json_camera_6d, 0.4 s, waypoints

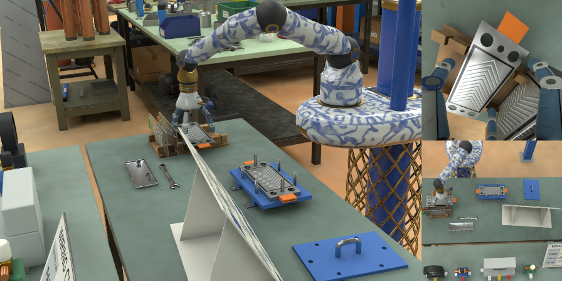R -70 -29 1815, 3 93 38, -94 15 -29, 140, tips 0 -78 147, 67 39 147, -67 39 147. Base. Camera 703, -5 -93 -37
{"arm": {"position": [-0.070, -0.029, 1.815], "rotation": [0.329, 0.345, -0.879, -0.944, 0.151, -0.294], "gripper": 0.140, "thumb": [0.000, -0.078, 0.147], "index": [0.067, 0.039, 0.147], "middle": [-0.067, 0.039, 0.147]}, "base": [0.000, 0.000, 0.000]}

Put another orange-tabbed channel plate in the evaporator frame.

{"arm": {"position": [-0.069, -0.013, 1.821], "rotation": [0.324, 0.346, -0.880, -0.945, 0.149, -0.290], "gripper": 0.141, "thumb": [0.000, -0.078, 0.147], "index": [0.067, 0.039, 0.147], "middle": [-0.067, 0.039, 0.147]}, "base": [0.000, 0.000, 0.000]}
